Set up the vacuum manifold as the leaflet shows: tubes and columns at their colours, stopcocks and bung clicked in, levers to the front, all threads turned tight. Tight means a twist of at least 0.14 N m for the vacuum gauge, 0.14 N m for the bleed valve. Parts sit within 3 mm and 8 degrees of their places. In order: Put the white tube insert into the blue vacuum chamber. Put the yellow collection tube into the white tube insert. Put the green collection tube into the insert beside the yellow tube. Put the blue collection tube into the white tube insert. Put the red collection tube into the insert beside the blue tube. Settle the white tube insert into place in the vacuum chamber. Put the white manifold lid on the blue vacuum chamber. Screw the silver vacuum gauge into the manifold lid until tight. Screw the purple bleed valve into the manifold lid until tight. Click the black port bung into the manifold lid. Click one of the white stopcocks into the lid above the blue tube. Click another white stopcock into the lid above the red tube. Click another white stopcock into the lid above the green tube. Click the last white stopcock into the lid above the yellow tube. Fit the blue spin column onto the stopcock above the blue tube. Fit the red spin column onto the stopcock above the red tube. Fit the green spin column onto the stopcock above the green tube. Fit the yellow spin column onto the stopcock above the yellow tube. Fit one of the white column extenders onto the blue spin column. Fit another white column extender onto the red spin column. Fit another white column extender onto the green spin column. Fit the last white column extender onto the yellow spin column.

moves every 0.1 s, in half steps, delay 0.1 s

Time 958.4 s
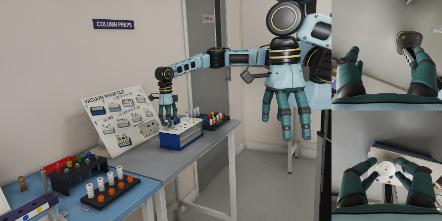C513 R496583540501600500513500599040t519472631i519529631m481528631r481472631e562517577 L563547386500600500503500600112t519566631i519434631m481434631r481566631e627525362

R501500501499358501500
R501500501500358500500
R503500503500360500500
R503500503500362500500e501498499
R503498503500378500500
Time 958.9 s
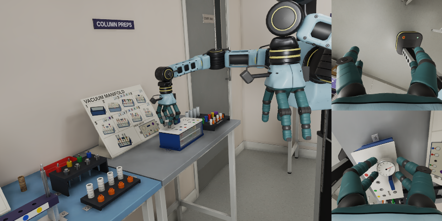C513 R496583540500600500420500560040t519472631i519529631m481528631r481472631e562519578 L563547386500600500503500600112t519566631i519434631m481434631r481566631e627526362

R501498501500400500500
R503498500500438500500
R501498501500470500500
hold
hold
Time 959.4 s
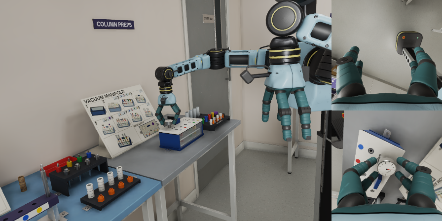C513 R496583540500600500401500517040t519472631i519529631m481528631r481472631e562518578 L563547386500600500503500600112t519566631i519434631m481434631r481566631e627526362

hold
R504500501t500506500i500493500m500495500r500506500
R504502501t500512500i500487500m500488500r500512500
Rt500512500i500487500r500512500
Rt500501500i500497499m500498500r500503499
Rt500503498i500492496m500495498r500506497
